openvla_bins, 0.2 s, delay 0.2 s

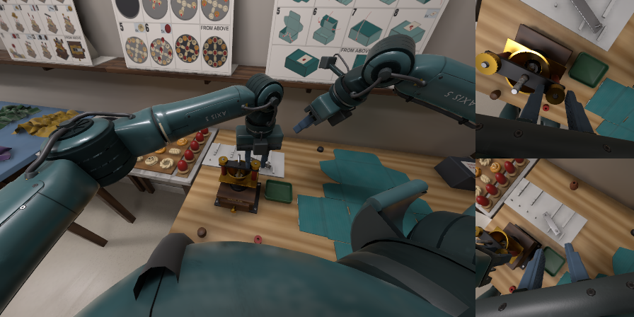R 185 -92 449, -30 32 90, 80 -43 42, 32. L 52 14 467, 1 69 72, 100 -3 2, 33. Base. Head -20 46. Camera 530, 0 -70 -72

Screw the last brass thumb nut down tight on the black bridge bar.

128 128 128 128 128 128 73 128 128 128 128 82 80 52 128 128 128 128 128
